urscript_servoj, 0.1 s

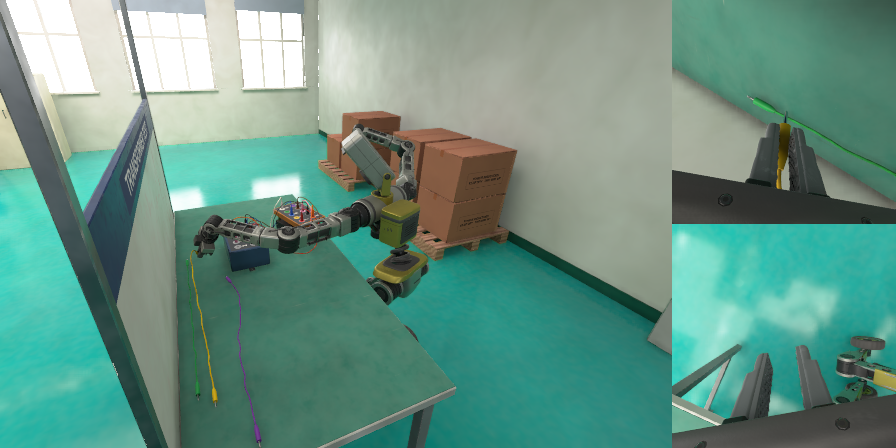R joints 139 47 -116 83 108 -109 -76, 450 -337 262, 6 -20 -98, -97 -26 0, 24. L joints 87 84 -76 53 95 -65 34, 450 708 95, 57 12 -81, -77 41 -48, 11. Torso joints 269. Base. Camera -777 1205 858, 60 -66 -46, -73 -68 2
servoj([2.4344, 0.8218, -2.0330, 1.4463, 1.8906, -1.8974, -1.3333]) # right
rq_move(198) # right
servoj([1.5245, 1.4704, -1.3267, 0.9288, 1.6655, -1.1400, 0.5995]) # left
rq_move(230) # left
set_torso([0.269])
set_base([0.000, 0.000, 0.0000])

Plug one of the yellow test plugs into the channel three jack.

servoj([1.5447, 1.4662, -1.3107, 0.9587, 1.5756, -1.1925, 0.3783]) # left
rq_move(254) # left
set_base([0.000, 0.000, -0.0002])
